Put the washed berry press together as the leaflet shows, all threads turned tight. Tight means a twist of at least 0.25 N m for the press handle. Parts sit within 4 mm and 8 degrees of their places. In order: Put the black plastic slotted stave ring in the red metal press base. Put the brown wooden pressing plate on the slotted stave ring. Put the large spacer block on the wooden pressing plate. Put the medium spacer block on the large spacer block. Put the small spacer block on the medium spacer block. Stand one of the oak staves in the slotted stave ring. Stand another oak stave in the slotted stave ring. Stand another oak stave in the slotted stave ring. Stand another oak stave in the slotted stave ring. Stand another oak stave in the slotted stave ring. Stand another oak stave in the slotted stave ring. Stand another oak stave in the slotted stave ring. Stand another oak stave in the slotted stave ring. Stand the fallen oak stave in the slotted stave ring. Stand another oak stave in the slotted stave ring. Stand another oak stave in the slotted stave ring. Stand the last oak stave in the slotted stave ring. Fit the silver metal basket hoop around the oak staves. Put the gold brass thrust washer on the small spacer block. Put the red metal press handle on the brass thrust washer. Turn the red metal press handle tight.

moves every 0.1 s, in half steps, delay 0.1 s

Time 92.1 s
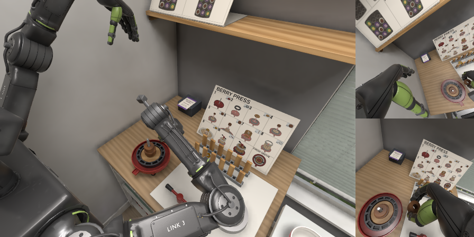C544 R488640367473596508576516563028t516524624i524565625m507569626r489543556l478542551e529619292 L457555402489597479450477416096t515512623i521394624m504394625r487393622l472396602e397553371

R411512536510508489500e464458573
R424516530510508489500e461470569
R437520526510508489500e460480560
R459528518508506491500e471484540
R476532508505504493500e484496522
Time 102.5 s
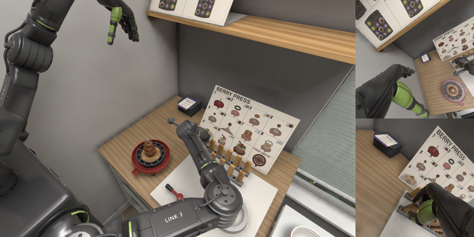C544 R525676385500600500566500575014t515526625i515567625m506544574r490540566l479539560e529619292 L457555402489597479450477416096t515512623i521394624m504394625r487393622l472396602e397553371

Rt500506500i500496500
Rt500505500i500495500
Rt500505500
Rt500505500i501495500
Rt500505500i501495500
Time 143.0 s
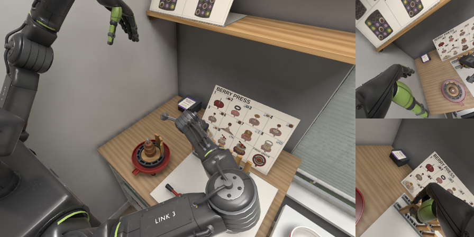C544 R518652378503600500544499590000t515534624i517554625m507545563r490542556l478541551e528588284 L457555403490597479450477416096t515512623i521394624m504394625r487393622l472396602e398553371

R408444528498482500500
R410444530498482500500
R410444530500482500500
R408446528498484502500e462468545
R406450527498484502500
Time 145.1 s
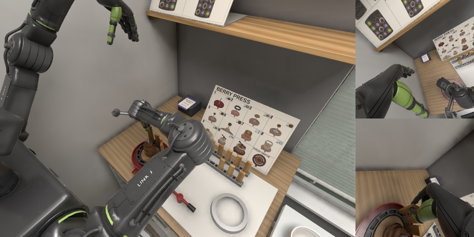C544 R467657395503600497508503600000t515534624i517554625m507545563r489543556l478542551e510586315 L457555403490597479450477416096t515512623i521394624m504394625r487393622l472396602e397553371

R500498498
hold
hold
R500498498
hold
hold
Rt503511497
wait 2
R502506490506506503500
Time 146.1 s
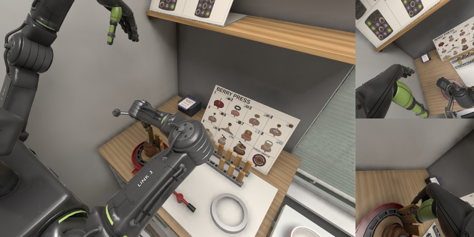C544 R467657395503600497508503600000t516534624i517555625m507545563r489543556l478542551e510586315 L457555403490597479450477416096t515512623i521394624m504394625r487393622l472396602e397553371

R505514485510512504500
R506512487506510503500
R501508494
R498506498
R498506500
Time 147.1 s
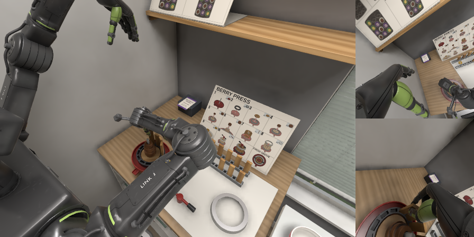C544 R468662393501600500514500599000t516535624i517555626m507545563r489543556l478542551e512589314 L457555403490597479450477416096t515512623i521394624m504394625r487393622l472396602e397553371

R498514498
R498510498
R500506498
hold
R498502498
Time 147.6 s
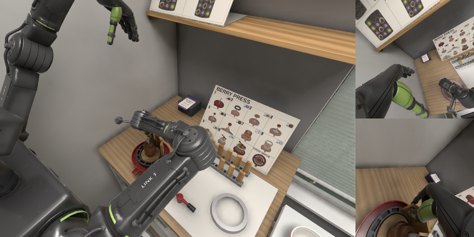C544 R468665393501600501514499599000t516535624i517555626m507545563r489543556l478542551e513591315 L457555403490597479450477416096t515512623i521394624m504394625r487393622l472396602e397553371

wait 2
R500500498
R500498498t501508497i501492497
Rt500503499i500497499
R498498498t500499500i500501500
Rt500497500i500503500
Rt501495500i500505500
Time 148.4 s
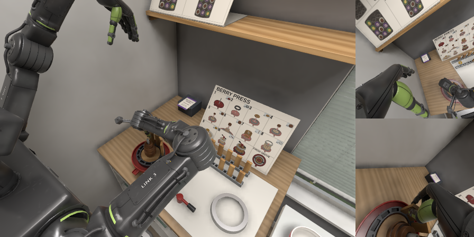C544 R468665393501600500514500599001t516534624i516555626m507545563r489543556l478542551e513591315 L457555403490597479450477416096t515512623i521394624m504394625r487393622l472396602e397553371

Rt500493500i499510499m500499505r500498504l501498503
Rt500497500i499507500m500499504r500499503l501497504
Rt499500500i499504500m500499507r500498506l500499503
R498492498t499499500i499503500m499500504r500499504l500500502
R500464498500502500500m499501504r500500504l500500502e497476493
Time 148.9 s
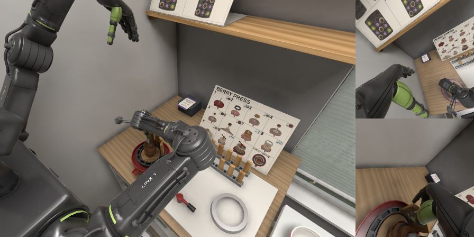C544 R468665393501600500514500599012t516528624i516565625m507544568r490541560l478540554e513591315 L457555403490597479450477416096t515512623i521394624m504394625r487393622l472396602e397553371

R511438498500506500500m500500502r500500502e499460484
R545444495500516500500m500500502r500500502l501500502
R582468493500524502500m500500502r500500502
R604490495499526504500m500500502l500500502
R610506494500524502500e530512462
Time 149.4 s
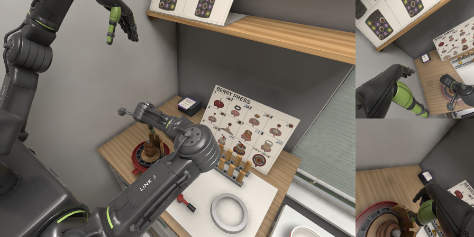C544 R477655393500600500525500597014t515527624i515567625m506544572r490541565l478540557e515585309 L456555403490597479450477416096t515512623i521394624m504394625r487393622l472396602e397553371

R608514493500522500500m500500501r500499501l500500501e526512468
R607512493500522500500m500500501e526516468
R605512493500522500500e523520471
R605512493500520500500l501499501e518518477
R605512493500518500500
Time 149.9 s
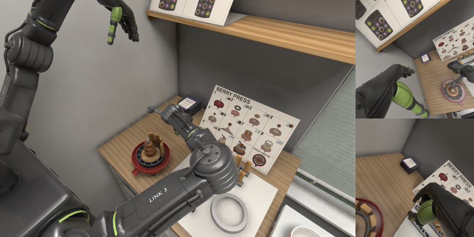C544 R504658391498600500543501590014t515526624i515567625m506544574r490540566l478540559e523589299 L457555402490597479450477416096t515512623i521394624m504394625r487393622l472396602e397553371

R605508493500520500500
R597506491500520498500
R586504494500518498500
R576500494500516498500e502508500
R563500496501514496500
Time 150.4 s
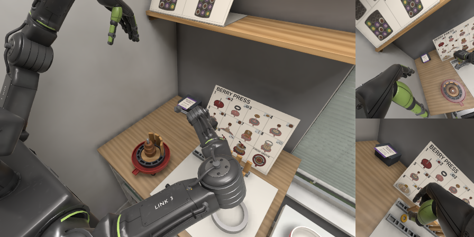C544 R534661389498600500560501580014t515526624i515567625m506544574r490540566l479539560e526594295 L457555402490597479450477416096t515512623i521394624m504394625r487393622l472396602e397553371

R539512498501510496500
R516526499500508498500
R502520498
hold
hold
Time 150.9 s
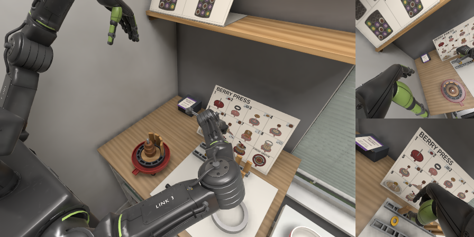C544 R544665389499600500567500575014t515526624i515567625m506544574r490540566l479539560e526597296 L457555402490597479450477416096t515512623i521394624m504394625r487393622l472396602e397553371

hold
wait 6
R494496499
hold
hold
R498498500
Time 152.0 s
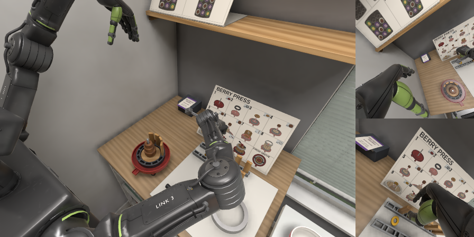C544 R544665389500600501566500575014t515526624i515567625m506544574r490540566l479539560e526597295 L457555402489597479450477416096t515512623i521394624m504394625r487393622l472396602e397553371

R498500500
R500514500
R502526500498500500500
R502532500
R498532500
R498528498
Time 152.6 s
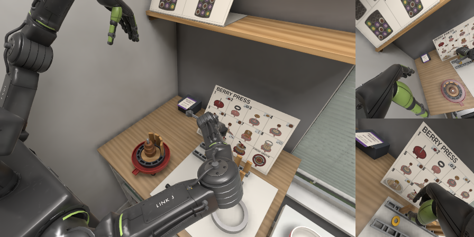C544 R545670389499600499566501575014t515526624i515567625m506544574r490540566l479539560e526599297 L457555402490597479450477416096t515512623i521394624m504394625r487393622l472396602e397553371

R496522497e496508510
R496512499
hold
hold
Rt500504500i500496500
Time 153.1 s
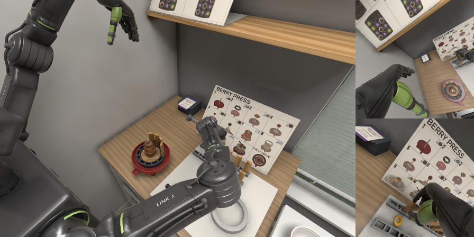C544 R545676389500600500567501575014t515526624i515567625m506544574r490540566l479539560e526601298 L457555402489597479450477416096t515512623i521394624m504394625r487393622l472396602e397553371

hold
Rt500504500i500496500
Rt500503500i501496500
Rt500503500i501496500
Rt500503500i500496500
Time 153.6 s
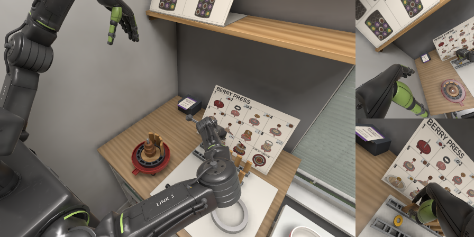C544 R545676389500600500567501575006t515532624i516562625m506544574r490540566l479539560e526601298 L457555402489597479450477416096t515512623i521394624m504394625r487393622l472396602e397553371

Rt500503500i500496500
Rt500503500i500496500
Rt500503500i501495500
Rt499500500i500499500
Rt500504498i501496498m500500499r500500499l500500499
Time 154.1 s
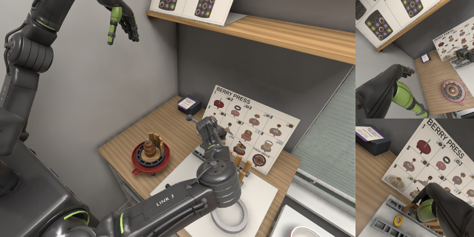C544 R545676389500600500567500575001t515534624i516557626m506544574r490540566l479539560e526601298 L457555402489597479450477416096t515512623i521394624m504394625r487393622l472396602e397553371

Rt501509497i501492497m500500497r500500497l500500497
Rt502511496i502490496l501500497
Rt501510497m500500497r500500497l501501497
Rm500500497r500500497l501501497
Rm500500497r500500497
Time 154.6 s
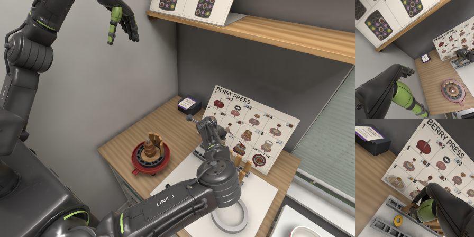C544 R545676389500600500567501575000t515536624i517556625m506544571r490540563l479540556e526601298 L457555402489597479450477416096t515512623i521394624m504394625r487393622l472396602e397553371

Rm500500497r500500497l500500498
R498490498m500500497r500501497l500500498
R498462498
R492432499500496500500i501491497m500500497r500501498l500501498
R471418501500482498500
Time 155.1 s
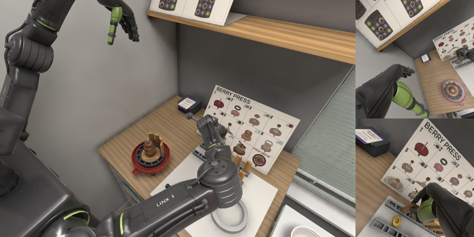C544 R545671389500600500566500575000t515536624i517556625m507544566r490540558l479540553e526600297 L457555402489597479450477416096t515512623i521394624m504394625r487393622l472396602e397553371

R449420502498470498500
R429426503498464500500t502510497m500501498r500501499l500501499e496464489
R414434504500464500500e493464493
R408440505500466500500
R406442503498466500500r500501499
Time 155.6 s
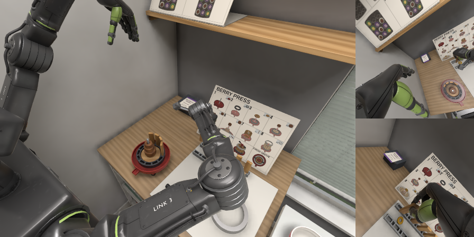C544 R531653390501600500545500589000t515536624i516556625m507545563r490541557l478542551e526590293 L457555402489597479450477416096t515512623i521394624m504394625r487393622l472396602e397553371

R404444503498466500500
R402448502500468500500
R402450502500468500500e486476512
R403450500500468500500e483474517
R400452502500470500500e480478521
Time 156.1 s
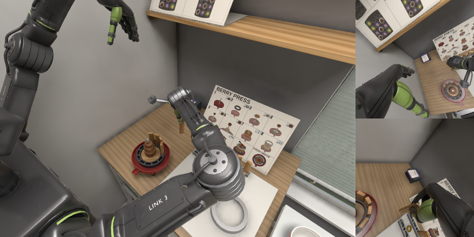C544 R505639391502600499516500599000t516536624i516556625m507545563r490542556l478542551e523584294 L457555402489597479450477416096t515512623i521394624m504394625r487393622l472396602e397553371

R398458502500470500500e480482525
R397462499500468500500e477486529
R397466499500466500500e477488531
R397482499500464500500e476496535
R399496500500464500500e477504539
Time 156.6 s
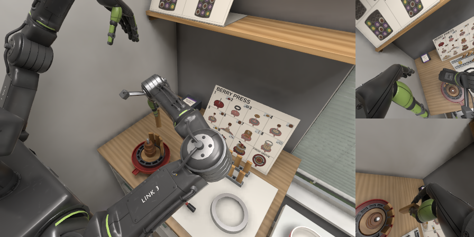C544 R476628392503600500483500598000t516536624i516556625m507545563r490542556l478542551e517578300 L457555402489597479450477416096t515512623i521394624m504394625r487393622l472396602e397553371

R413530498500466500500e486520538
R434560497500470500500e495534534
R462578498500480502500e502544527
R484580497502488502500e505542517
R497576495
